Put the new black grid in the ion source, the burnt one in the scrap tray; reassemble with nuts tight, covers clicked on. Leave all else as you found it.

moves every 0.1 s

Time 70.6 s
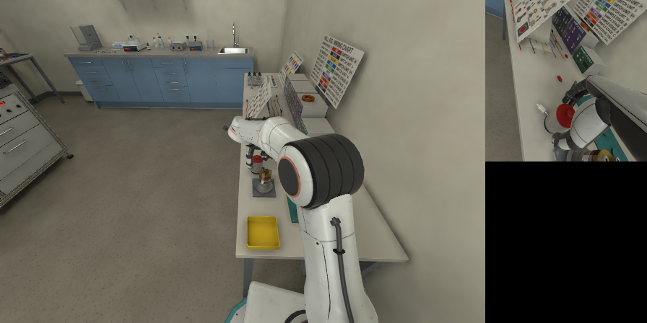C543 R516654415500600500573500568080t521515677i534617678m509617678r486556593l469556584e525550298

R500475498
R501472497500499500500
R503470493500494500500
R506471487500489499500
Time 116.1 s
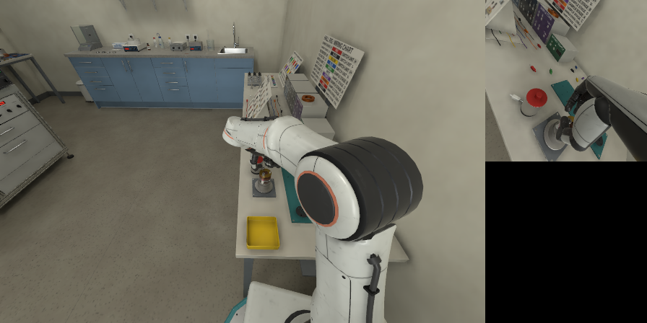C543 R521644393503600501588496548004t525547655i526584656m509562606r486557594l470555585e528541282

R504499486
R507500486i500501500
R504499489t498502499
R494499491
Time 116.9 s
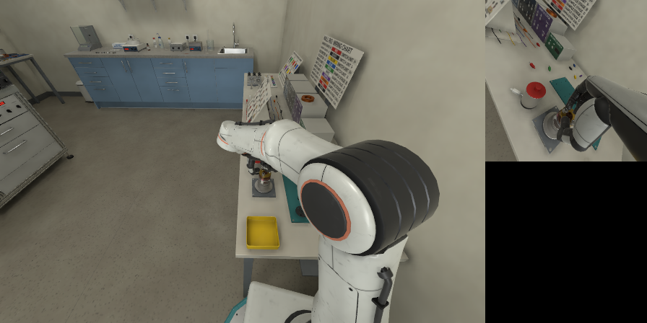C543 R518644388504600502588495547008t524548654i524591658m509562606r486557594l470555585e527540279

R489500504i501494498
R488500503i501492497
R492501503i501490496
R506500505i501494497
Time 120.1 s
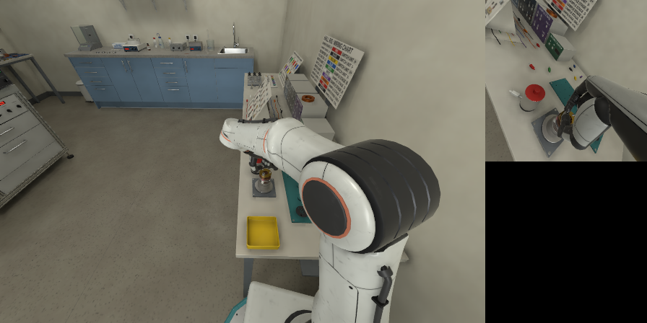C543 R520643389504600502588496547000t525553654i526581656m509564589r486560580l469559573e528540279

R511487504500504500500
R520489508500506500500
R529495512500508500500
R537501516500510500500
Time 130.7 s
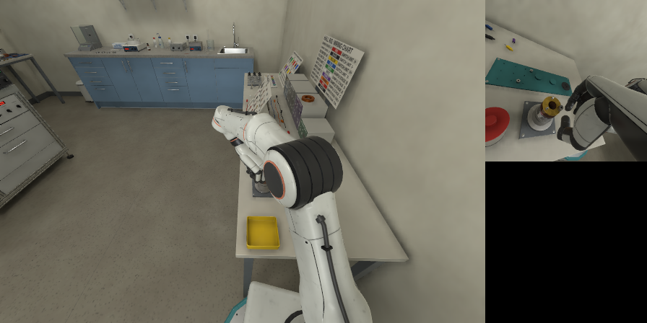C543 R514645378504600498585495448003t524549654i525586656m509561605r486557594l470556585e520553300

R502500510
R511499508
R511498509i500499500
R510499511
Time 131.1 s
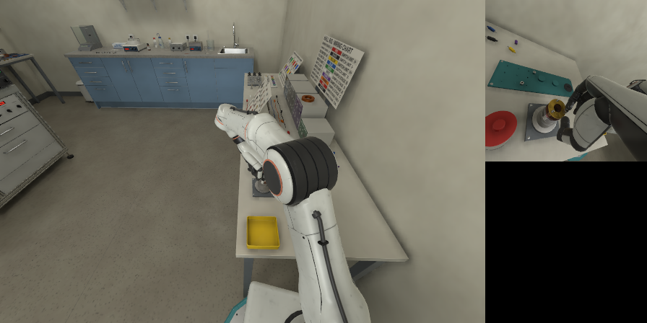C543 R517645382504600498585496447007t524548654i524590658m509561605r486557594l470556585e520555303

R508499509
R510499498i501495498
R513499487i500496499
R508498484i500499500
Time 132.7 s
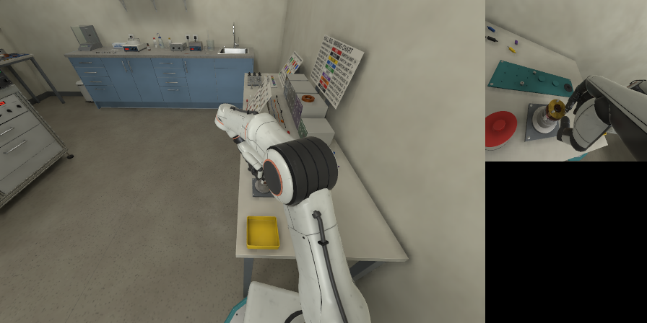C543 R517645382504600498585496447007t524548654i524590658m509561605r486557594l470556585e520555303

R508499508i501495498
R510499498i501494498
R513499487
R508498484i500499500
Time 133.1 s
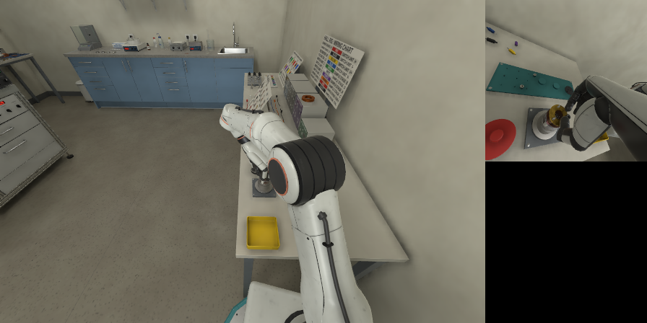C543 R522645380503600498585496448007t525545656i526584656m509561605r486557594l470556585e522554301

R500498487i499501501
R499500487t499504498
R501500486t499506497i500501500
R502499487t499507497
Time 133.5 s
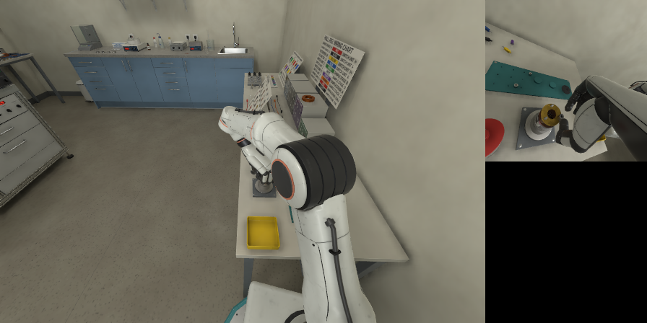C543 R521645376504600498585496448009t524544656i525586657m509561605r486557594l470556585e523551298

R501499489t500508497
Rt501505498
R500499497t501500500
Rt500498501
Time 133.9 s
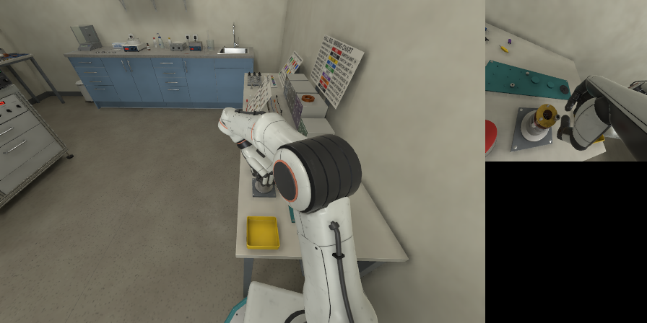C543 R521645374504600498585496448003t525550653i525586656m509561605r486557594l470556585e523549296

hold
R498499501t500498501
R485499509
R475499516
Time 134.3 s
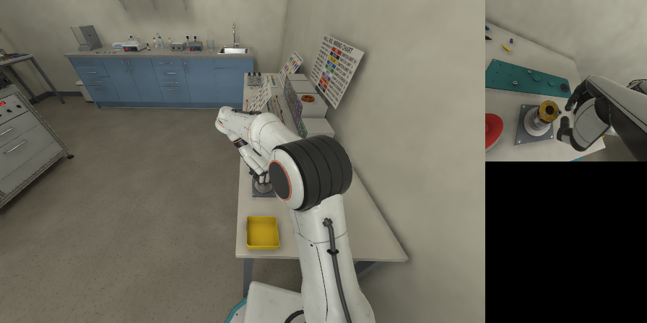C543 R516644377504600498585496448005t524548655i525586656m509562605r486557594l470556585e522551298

R485500515
R502500510
R511499507
R512498509
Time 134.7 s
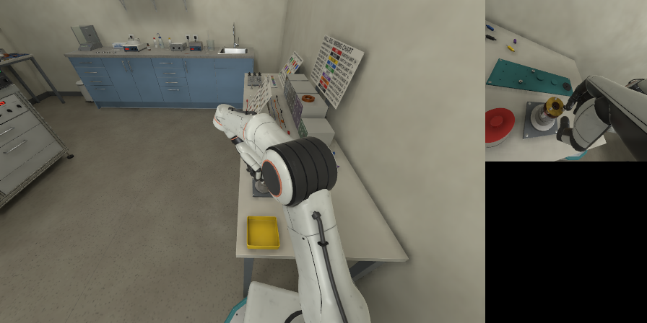C543 R516645381504600498585495447007t525547655i524589658m509562605r486557594l470556585e520555303

R511499512
R509499510i501495498
R511499498i501494498
R514499487
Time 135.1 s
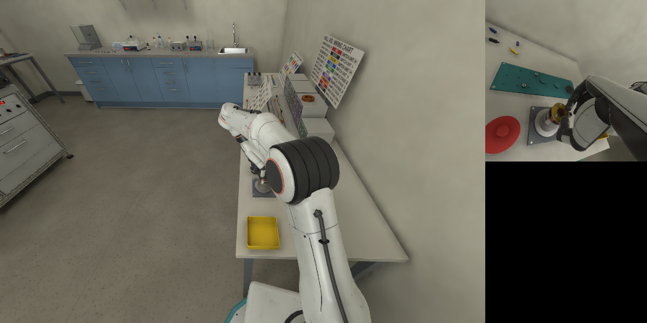C543 R521645382504600497585495448005t525547655i525585656m509561605r486557594l470556585e521555303

R508498484i500499500
R500498487i500501500
R498499487
R501500486t498505498
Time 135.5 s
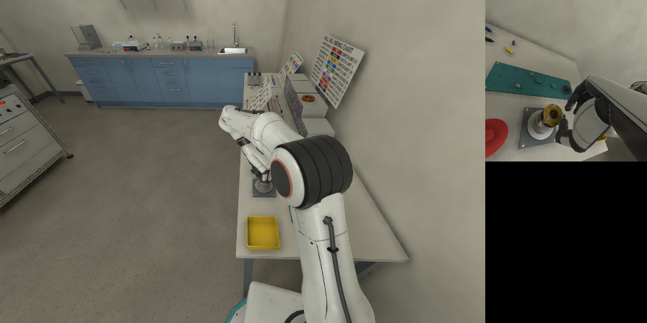C543 R521644377504600498585496448010t525543656i526586656m509561605r486557594l470556585e523551299

R502499487t498507497
R499499490t499508497
R485499503t500506498
R474499514t501500500
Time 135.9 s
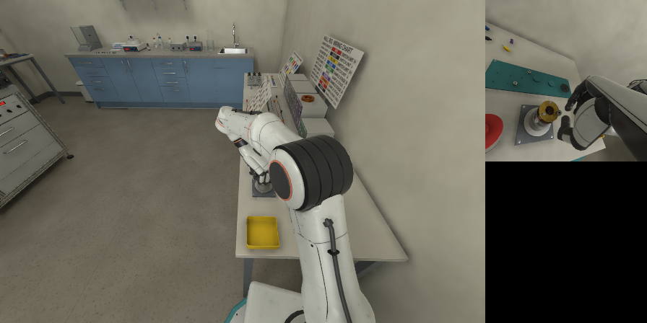C543 R516644377504600498585496448002t524550653i526586656m509562605r486557594l470556585e522551298

R485500515t501498501
R502500510
R511499507
R511499510t500499500
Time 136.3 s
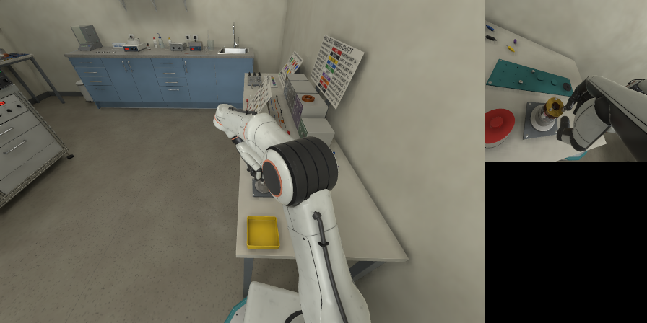C543 R516644381504600498585495447006t525548654i525589658m509562605r486557594l470556585e520555302

R510499511
R508499509i501495498
R511499498i501494498
R513499487
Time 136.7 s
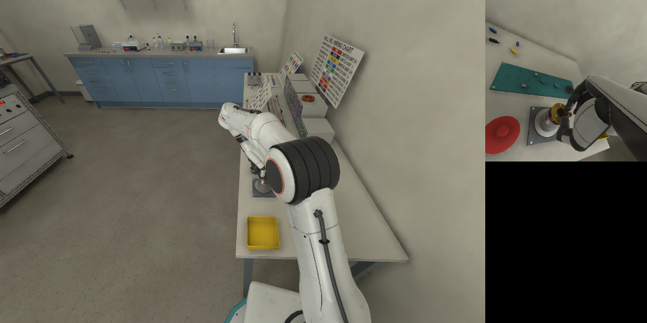C543 R521645382504600498585496448005t524547654i526585656m509561605r486557594l470556585e521555303

R508498484i500499500
R500498487i499501500
R499500488i499501501
R501500486t498505499
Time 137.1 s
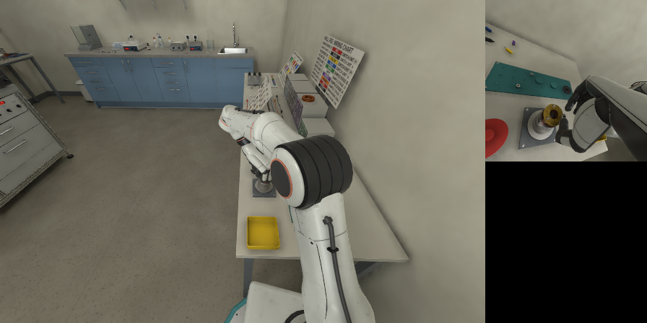C543 R521644377504600498585496448010t525543656i525586656m509561605r486557594l470556585e523551299

R502499486t499507498
R499499490t499508498
R485499503t500505498
R474499514t500501500
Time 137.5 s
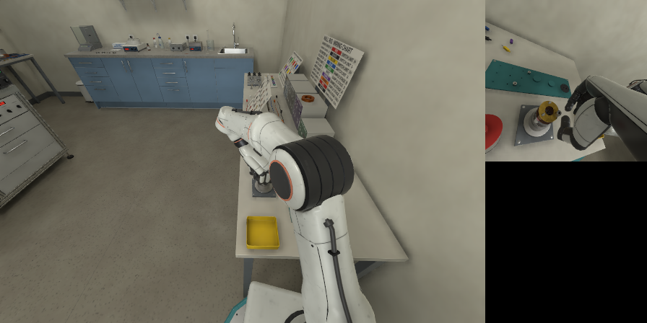C543 R516644376504600498585496448002t524550654i525586657m509561605r486557594l470556585e522551297

R484500515t501498501
R502500511
R511499508
R511499509t500499500i500500499
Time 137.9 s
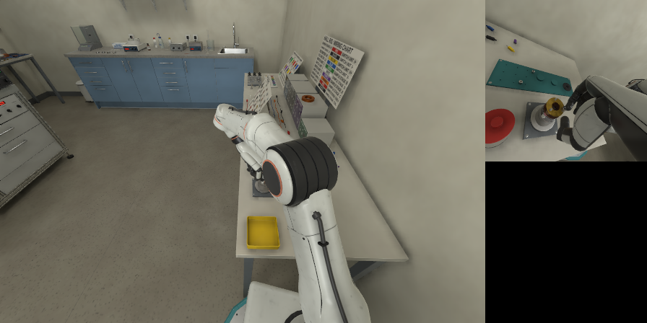C543 R516644381504600498585495447006t525548655i524589658m509561605r486557594l470556585e520555302

R510499511i501497498
R508499509
R511499498i501495498
R513499487i501496498
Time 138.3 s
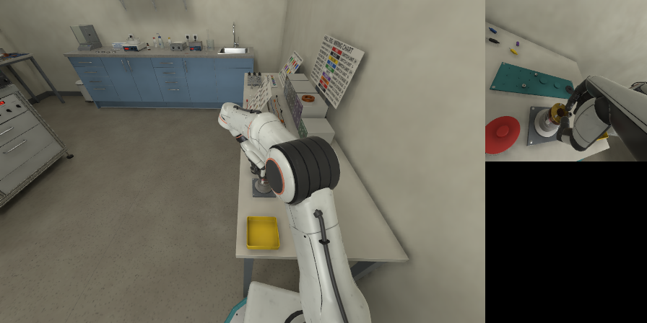C543 R521645382504600498585496448005t524547655i525586656m509561605r486557594l470556585e521555303

R508498484i500499500
R500498487
R499500487i499501501
R501500486t498505498
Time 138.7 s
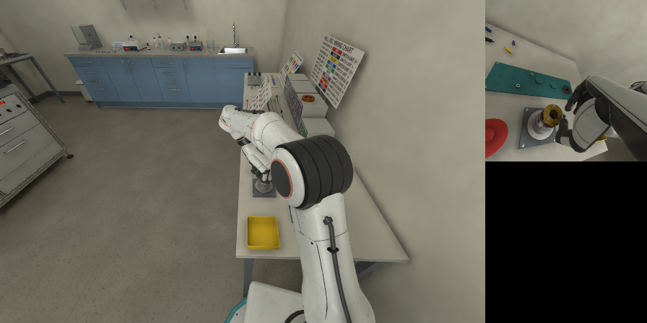C543 R521644377504600498585496448010t525542656i525586657m509561605r486557594l470556585e523551298

R502499487t498507497
R499499490t499508497
R485499503t500505498
R474499514t501500500
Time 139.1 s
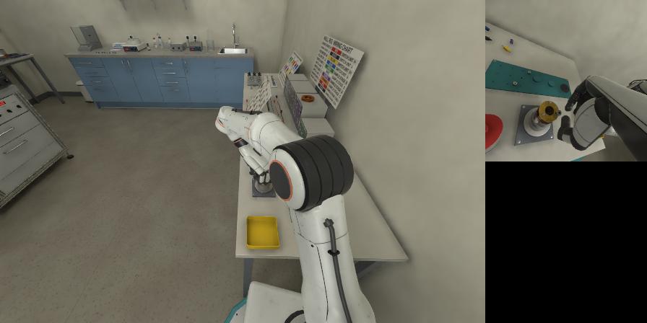C543 R516644377504600498585496448002t524550653i525586657m509561605r486557594l470556585e522551298

R485500515t501498501
R502500510
R510499508
R510499509
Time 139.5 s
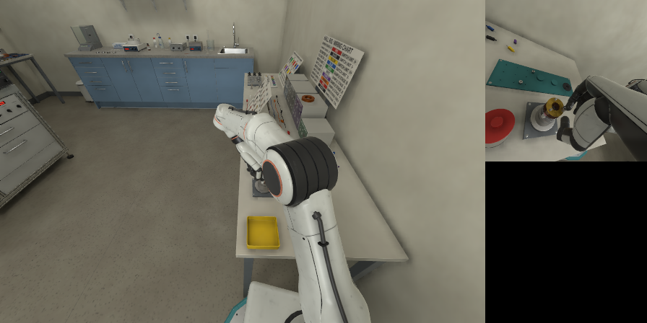C543 R516644381504600498585495447006t524548654i524590658m509561605r486557594l470556585e520555302

R510499511
R509499509i501495498
R511499499i501494497
R513499487
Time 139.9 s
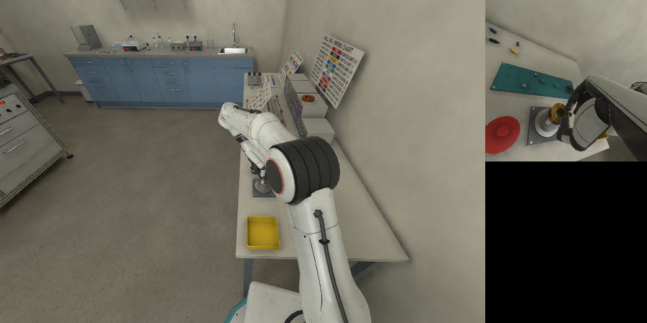C543 R521645382504600497585496448005t524548655i525585656m509561605r486557594l470556585e521555303

R508499484i500499500
R500498487i500501501
R499500487
R501500486t498505498
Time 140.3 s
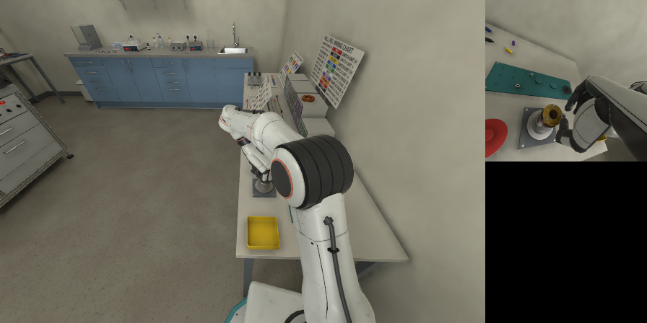C543 R521644377504600498585496448009t524543656i525586657m509561605r486557594l470556585e523551298

R502500487t499506498
R500500491t501506498
R492500501
R487501509t501500500
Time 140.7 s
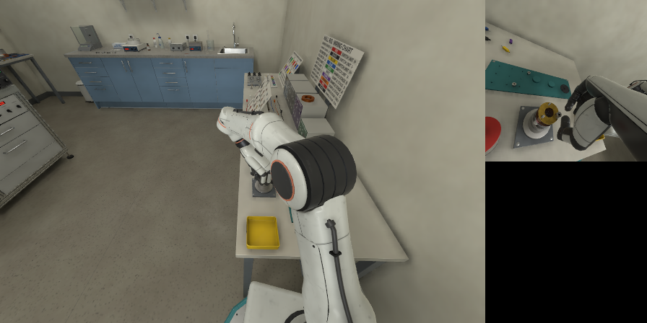C543 R519644376504600498585496448003t524550654i525586657m509561605r486557594l470556585e522550297

R495502513t501498501
R504501513t500498501
R507499508
hold
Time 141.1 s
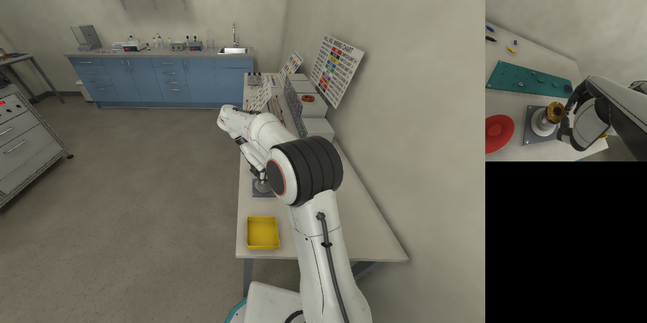C543 R519645380504600497585495448005t524548655i525586657m509561605r486557594l470556585e521554301

hold
hold
Rt500503500i500497500
Rt500505500i500495500
Rt500505500i500495500
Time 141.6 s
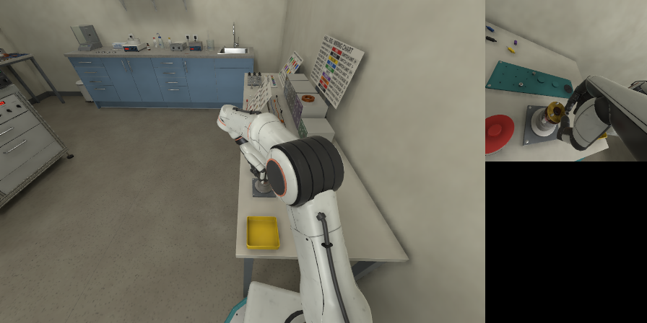C543 R519645380504600498585496448001t524550655i525584657m509561605r486557594l470556585e521554301

Rt500504500i501495500
Rt500500499i500498499r500500499
Rt501503497i501495497m500500497r500500496l501500497
Rt501507496i501492495m500500495
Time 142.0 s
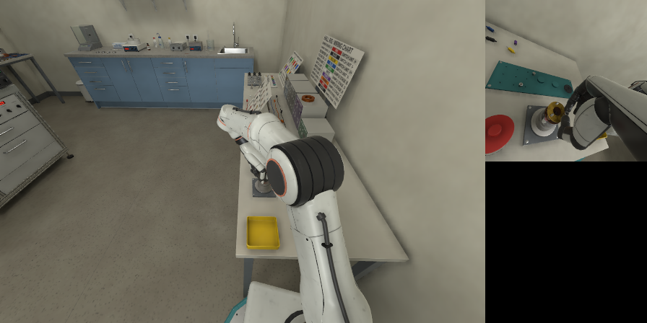C543 R519645380504600498585496448000t524551654i526581657m509561604r486557593l470556584e521554301

Rr500500496l501501496
Rt501508497i501492497m500500495r500500496l501501496
Rm500500496r500500496
Rt502508497m500500496r500500496l500501497
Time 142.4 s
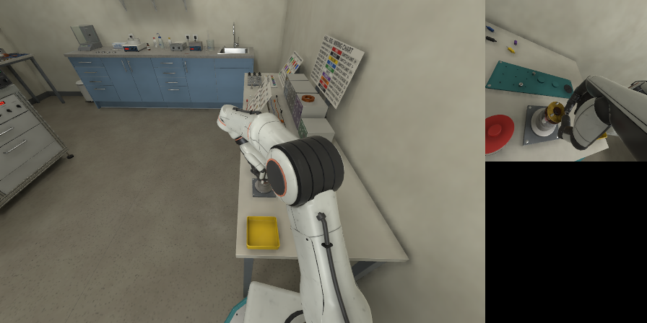C543 R519645380504600498585496448000t524552654i526580656m509562598r486557587l470557579e521554301

Rm500500496r500501496l500501497
Rm500500496r500501496l500501497
Ri502492496m500500496r499501496l500501497
R500498499m500501496r499501497l500501497
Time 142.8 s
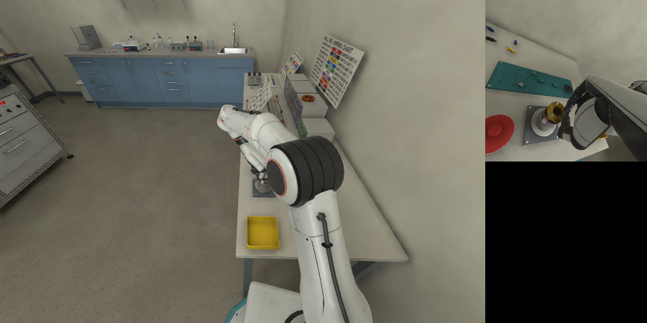C543 R519645380504600498585496448000t524552654i526580657m510562593r486558583l470558575e521554301

R500497499
R501496499m500502498r500502498l500501498
R501496499
R501496499
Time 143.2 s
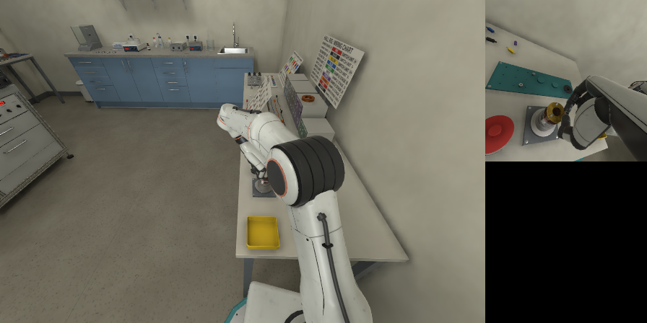C543 R519644380504600498585496448000t524552654i527580657m509564589r486560580l469560573e521553301

R501495499r499502499
R501491499500499500500
R503488498500498500500
R509488497500498500500
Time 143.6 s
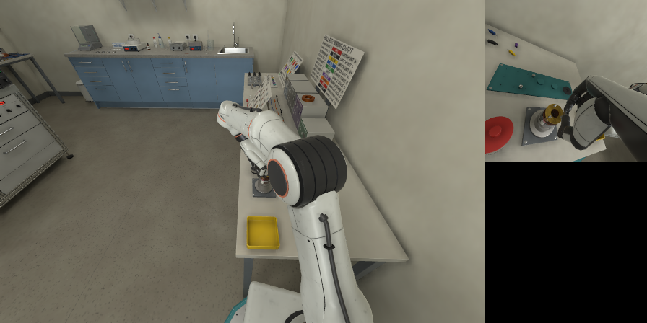C543 R519641380504600498586496449000t524552654i527580657m509564589r485561579l469560572e522552300

R518491496500497500500
R529495495500493500500
R539497494500489500500
R546501493500487500500
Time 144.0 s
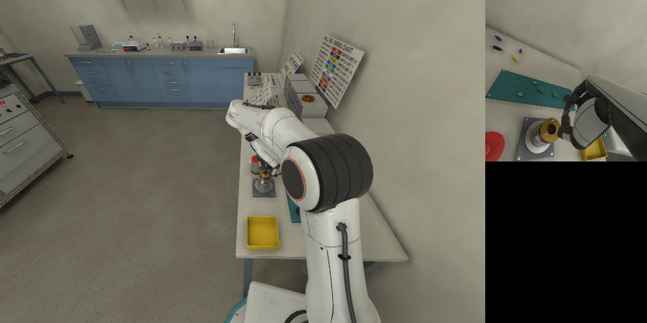C543 R531639379503600498591496458000t524552654i527580657m509564589r485561579l469560572e527547294

R547507493500487499500
R540518494500487499500
R529529495501487499500
R520541497501487499500
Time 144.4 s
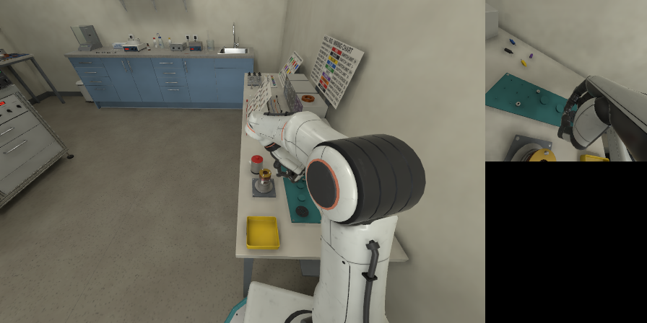C543 R548647377503600498597496477000t524552654i527580657m509564589r485561579l469560572e533543287

R512547498501488499500
R507545498501489499500
R505535498501491499500
R504524498501494499500
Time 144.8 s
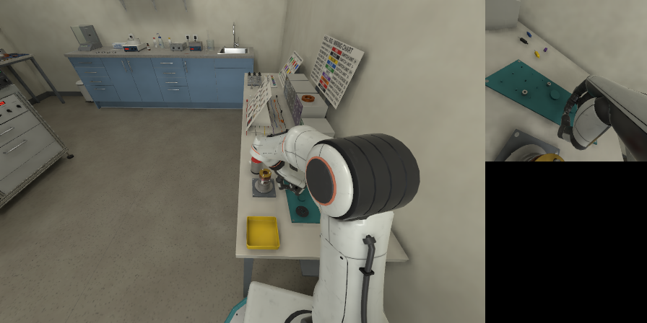C543 R552665376504600499600496494000t524552654i527580657m509564589r485561579l469560572e533544290

R502517498501496500500
R501511499
R501508499
R501505499
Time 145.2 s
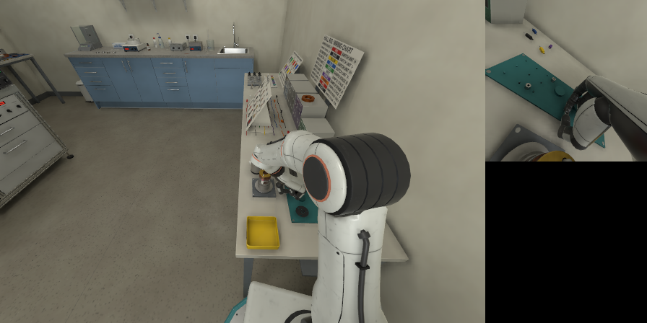C543 R552671376504600500600496497000t524552654i527580657m509564589r485561579l469560572e533545291

hold
Rt503508497
hold
Rt502506498i500494497
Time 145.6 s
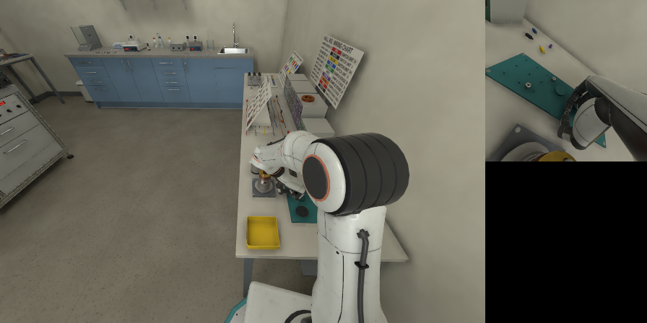C543 R553672376504600500600496497000t525552654i527580656m509564589r485561579l469560572e533545292

R500500499t500502499i500498499
Rt499500500i500501500
Rt500499500
Rt500498500i500502500
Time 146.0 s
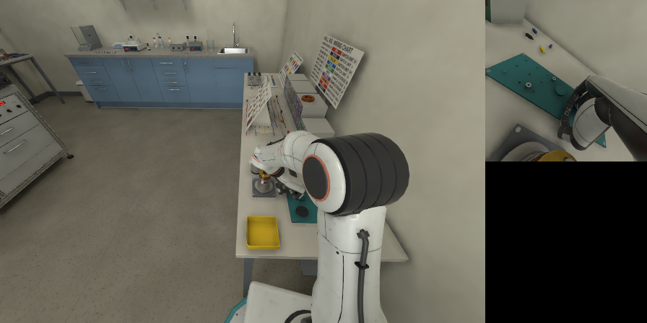C543 R552672376504600500600496497000t524551654i526581656m509564589r485561579l469560572e533545291

Rt500497500i500502500
Rt500494500i499507500m500499502r500499502l500499502
Rt500488501i498512500m500499508l500500504
Rt500488500i498513500m500497510r500497508l500498505
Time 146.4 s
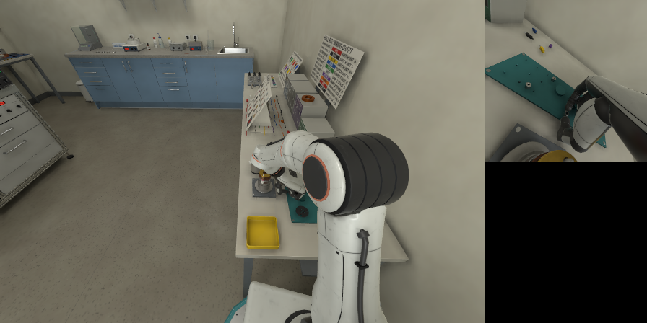C543 R552672376504600500600496497009t524545654i525588656m509563592r485560581l468559574e533545291

Rt500489501i498510500m499498510r500498505l501497508
Rt500496501m499500508r501496506l501498505
Rt500503501i499502501r501498505
Rt500505500m500501503l501500502
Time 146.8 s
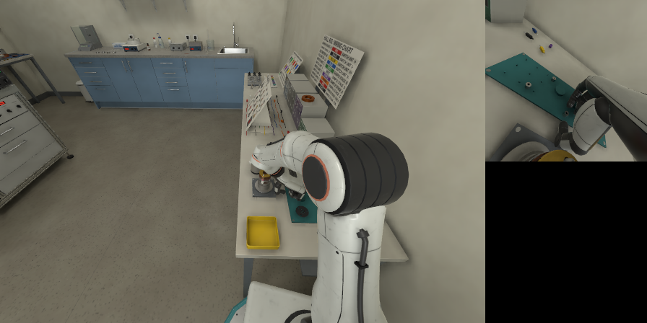C543 R552672376504600500600496497021t524537655i524597656m509562604r486556589l469557581e533545292

Ri499499502r500500503l501500502
Ri500498501m500500501r499500502
Ri500497501r499501502l500499502
Rr500501502
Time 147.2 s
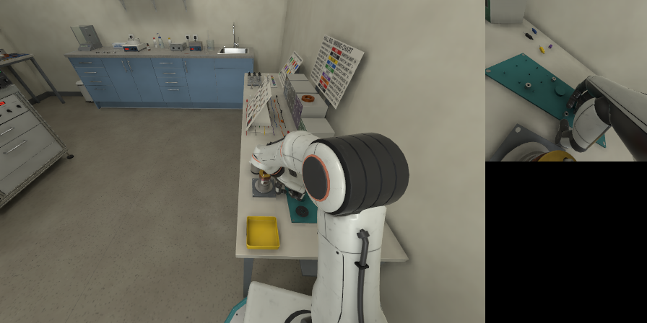C543 R552671376505600500600495497016t524541655i524595657m509562605r486556593l469556584e533545292

Ri500497500
Rl501500501
Ri500497500
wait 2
R500498499
R500492499
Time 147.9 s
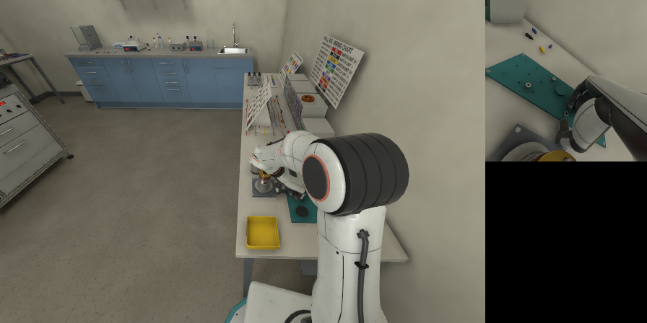C543 R552671376504600500600496497015t524541655i524592657m509562605r486557594l470556585e533545291

R500483499
R497471500
R493462501i500500499
R489453502500500501500
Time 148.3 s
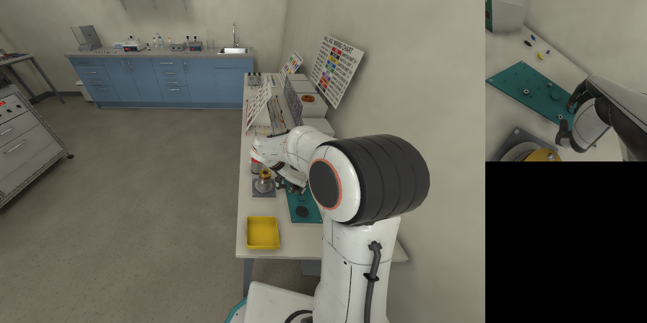C543 R551660376504600500600496497015t524541655i524592657m509562605r486557594l470556585e533542286

R487446504
R482446505500500501500
R476453506499500502500
R472468508
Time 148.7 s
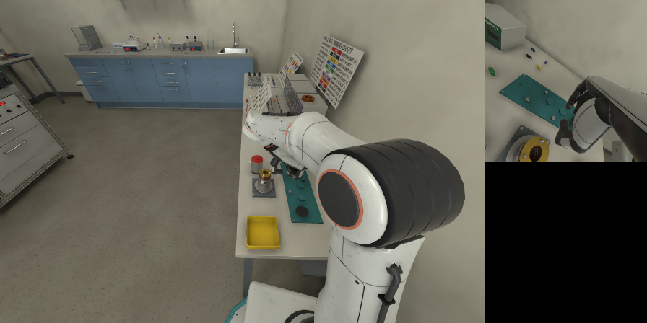C543 R542638379502600500600498497015t524541655i524592656m509562605r486557594l470556585e533540280

R472482508
R482494505
hold
hold
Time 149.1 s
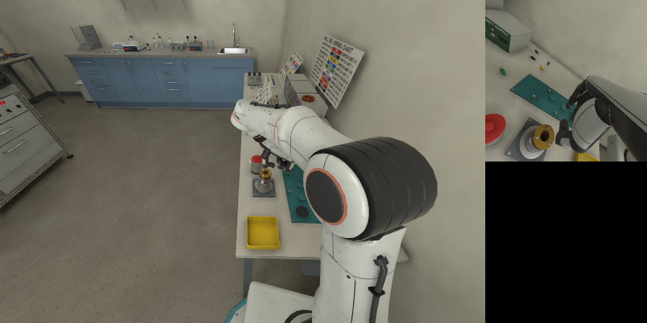C543 R534633381502600500600498497015t524541655i524592656m509562605r486557594l470556585e531541282

hold
hold
hold
Rt500499501i500502503m500500501
Rt501490511i498513514m499501513
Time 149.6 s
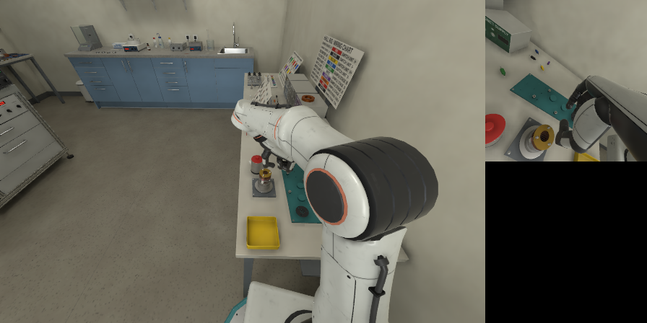C543 R535634381502600500600498497016t524540655i524594658m509562606r486557594l470556585e531541282

Rt500473521i500532522m498520549
Rt499454520i504546517m497551567
Rt500459510i510538506m499580555
Rt498473500i505520499m501558525
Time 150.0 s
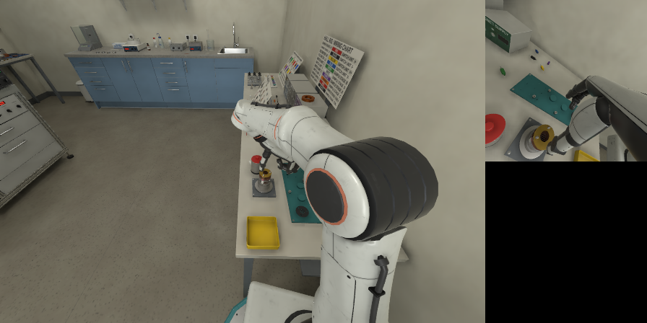C543 R535634381502600500600498497120t524493678i530644678m506625678r486557594l470556585e531541282

Rt498488497i506507498m503536502
Ri503503499m502515498
Rt499497499
hold
